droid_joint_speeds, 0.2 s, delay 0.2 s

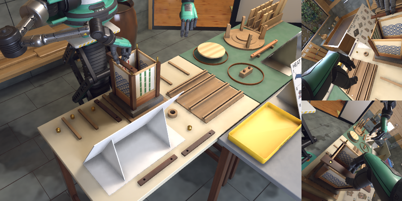R joints 80 59 -74 118 107 -64 -38, 383 -81 287, 4 4 -100, -4 100 4, 17, tips 15 26 125, 24 58 126, 6 57 125, -10 43 56, -22 42 51. L joints 76 82 -64 120 95 -63 -3, 435 254 322, 0 0 -100, -76 65 0, 24, tips 15 -27 124, 24 -66 126, 6 -66 125, -10 -41 66, -22 -39 60. Torso joints 324. Base. Camera 1241 -667 980, -55 49 -67, 66 75 1

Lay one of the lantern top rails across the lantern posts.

[-0.05, 0.00, -0.02, 0.00, -0.04, 0.04, -0.02, 0.97, 0.000, 0.000, 0.000, 0.000, 0.000, 0.000, 0.000, 0.000, 0.000, 0.000, 0.000, 0.000, 0.000, 0.000, 0.000, 0.00, 0.00, 0.00, 0.00, 0.00, 0.00, 0.00, 0.76, 0.000, 0.000, 0.000, 0.000, 0.000, 0.000, 0.000, 0.000, 0.000, 0.000, 0.000, 0.000, 0.000, 0.000, 0.000, 0.000, 0.000, 0.000, 0.00]
